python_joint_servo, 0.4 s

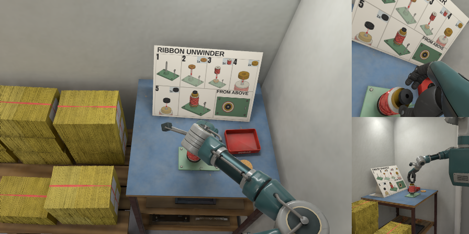R joints 109 65 -118 110 57 -64 77, 566 -295 961, 1 1 -100, 93 -37 0, 40, tips 15 20 124, 24 74 125, 6 75 125, -10 40 66, -22 39 59. Torso joints 680. Base. Camera 87 -192 1821, 56 -2 -83, 1 -100 4
arm.servo_j([1.901, 1.128, -2.052, 1.912, 0.996, -1.124, 1.344])
arm.gripper.move(0.040)
arm.move_thumb(0.015, 0.020, 0.124)
arm.move_index(0.024, 0.074, 0.125)
arm.move_middle(0.006, 0.075, 0.125)
arm.move_ring(-0.010, 0.040, 0.066)
arm.move_little(-0.022, 0.039, 0.059)
torso.move(0.680)
base.move(0.000, 0.000, 0.000)

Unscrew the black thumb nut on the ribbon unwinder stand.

arm.servo_j([1.812, 0.852, -1.979, 1.719, 1.147, -1.678, 2.161])
arm.move_index(0.023, 0.075, 0.125)
arm.move_little(-0.021, 0.039, 0.059)
torso.move(0.682)
